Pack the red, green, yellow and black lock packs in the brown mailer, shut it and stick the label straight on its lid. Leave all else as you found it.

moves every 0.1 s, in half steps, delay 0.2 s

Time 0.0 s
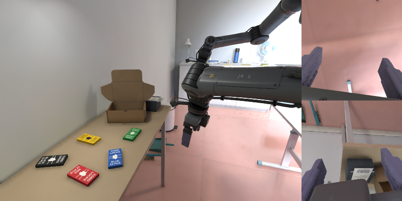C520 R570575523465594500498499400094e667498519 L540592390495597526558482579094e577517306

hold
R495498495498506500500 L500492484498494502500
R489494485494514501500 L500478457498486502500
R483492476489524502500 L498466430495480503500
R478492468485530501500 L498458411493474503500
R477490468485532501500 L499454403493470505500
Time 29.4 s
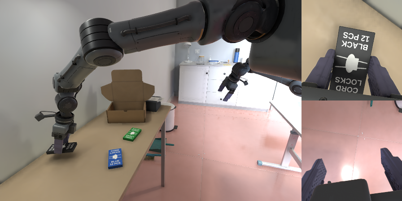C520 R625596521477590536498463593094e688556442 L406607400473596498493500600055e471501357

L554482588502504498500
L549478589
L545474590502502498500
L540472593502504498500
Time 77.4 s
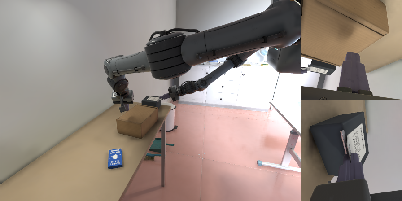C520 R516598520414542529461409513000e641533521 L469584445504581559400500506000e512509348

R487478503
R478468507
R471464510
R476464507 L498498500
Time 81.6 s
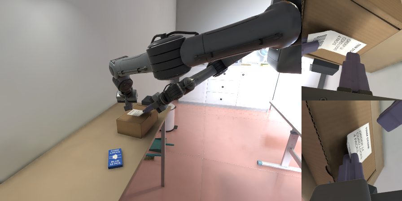C520 R490594456428562532444421525000e599541493 L475587456505581559400501507000e514512357

L508536510
R500500500 L504532501
L500528498
R500500500500500500513 L498522498
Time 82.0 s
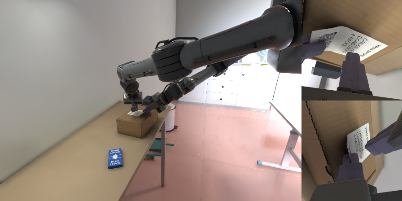C520 R490594456428562532444421525000e599541493 L479594462505581559400501507000e516516362

R500496500 L498516498
R500492500
hold
hold
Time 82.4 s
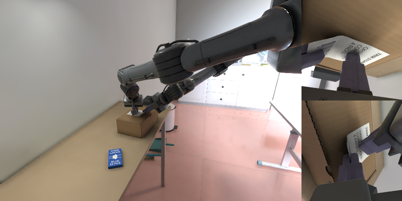C520 R490594456428562532444421525010e599541493 L479596462505580559400501508000e517516362

hold
R504498499 L498514498498500502500
R516496493
R527492490
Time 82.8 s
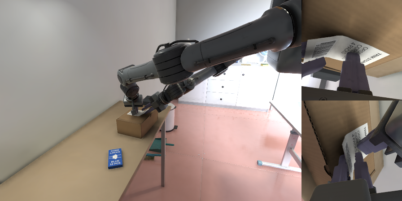C520 R490593456428562532444421525013e600541494 L479596462505580559400501508000e517516362

R531490489
R532486493 L498512498
R538476505 L491498502
R545464518500500500540 L482484508
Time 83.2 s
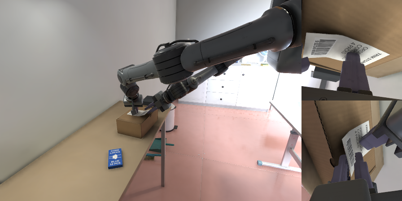C520 R496591454428562532444421525013e602541497 L479596462505580559400501508000e517516363

R553454528500500500540 L468484515
R556450533500500500540 L463498518
R551456530500502500540 L477514511
R540466521500502500540 L493520503
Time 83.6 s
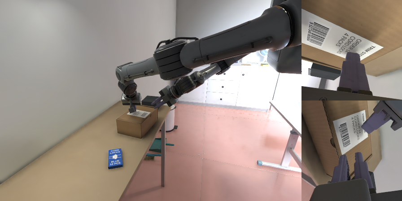C520 R507582458428561532444421525023e612539506 L474594464505581559400501508000e519513372

R521482509500500500540 L499518496
R506496501500500500535 L499510496
L510498492
R498500500 L526486485
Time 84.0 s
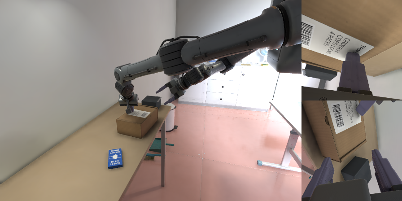C520 R514576462428562532444421525080e617539509 L472595465505580559400501508000e521513375

L553484475
L573492467
L571502467
L555506476
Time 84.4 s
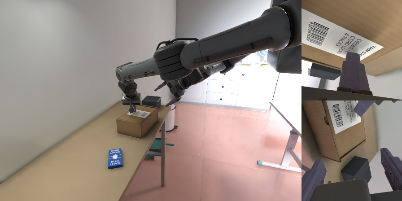C520 R514576462428562532444421525094e617539509 L481593461505581558400500507000e516517357

L529516488
L509524496
L500518498
L500506500
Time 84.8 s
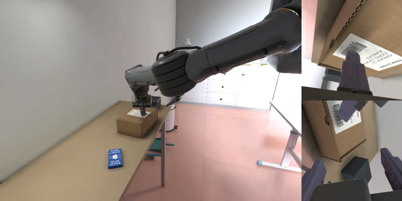C520 R514576462428562532444421525094e617539509 L490596456504581559400500507000e516521349

L500488500
L503464497
L504438481
L507428459500500500540
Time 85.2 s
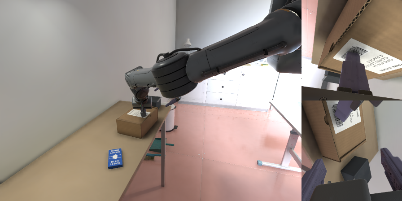C520 R514577462428562532444421525094e617539509 L491594456505581559400500508000e515520348

L512428447500500500540
L514432446500500500540
L512444456500500500540
L510456467500500498540
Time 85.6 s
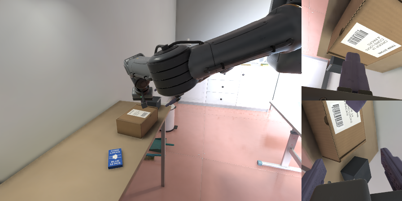C520 R514576462428562532444421525094e617539509 L493579447504581559400500507010e513514335

L506476483500502498540
L501494496500502500540
L500500500500500500533
hold
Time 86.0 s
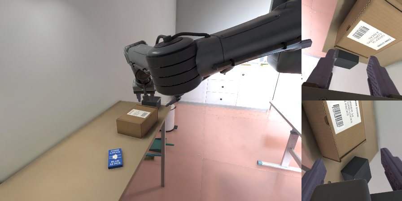C520 R514577462428562532444421525094e617539509 L494571441505581559400500508068e513512329

hold
hold
hold
hold
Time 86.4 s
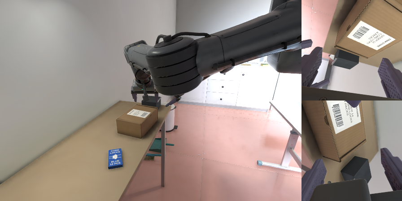C520 R514577462428562532444421525094e617539509 L494571441505581559400500507094e513512329

hold
hold
hold
hold
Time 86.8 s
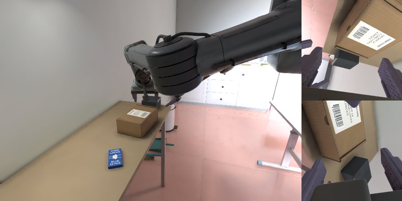C520 R514576462428562532444421525094e617539509 L494571441505581559400500507094e513512329

hold
hold
hold
hold
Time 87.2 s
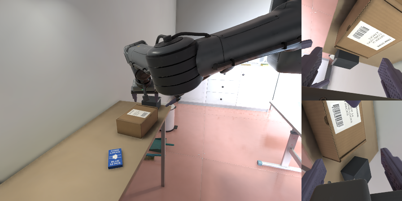C520 R514576462428562532444421525094e617539509 L494571441505581559400500507094e513512329

done
